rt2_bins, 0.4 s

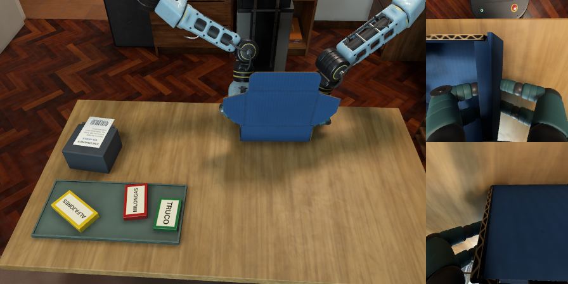R 451 -103 11, 45 -3 -89, 2 100 -3, 21, tips 18 -19 109, 19 18 109, -19 18 109, -19 -19 109. L 451 93 10, 0 -17 -98, 0 98 -17, 3, tips 19 9 108, 19 -10 107, -19 -10 107, -19 9 107. Base. Camera 1279 -147 802, -69 -4 -73, -3 100 -2

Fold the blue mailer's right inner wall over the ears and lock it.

0 128 128 128 128 128 128 205 128 128 128 128 128 128 128 128 128 128 128 128 128 128 128 128 128 128 244 128 136 132 128 114 140 128 114 140 128 141 138 128 128 128
